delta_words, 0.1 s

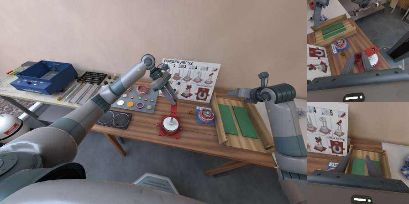R 512 474 468, 14 71 69, 98 0 -20, 60. L 123 462 406, 58 72 -37, -53 -1 -85, 27. Base. Camera 666, 0 76 65, 100 0 0

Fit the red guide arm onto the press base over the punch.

L left 1 down 23 close 27 B500500500
